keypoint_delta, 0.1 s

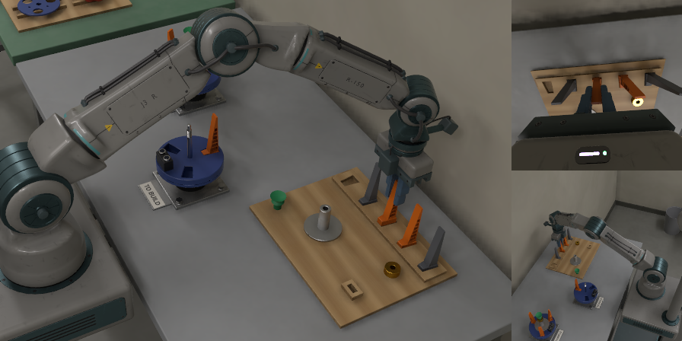R 303 1030 1077, 0 100 0, 48 0 -88, 16. Base. Camera 1113, 2 67 74, 100 -4 0

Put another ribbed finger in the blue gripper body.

R487474502508500487490500513 B500500500
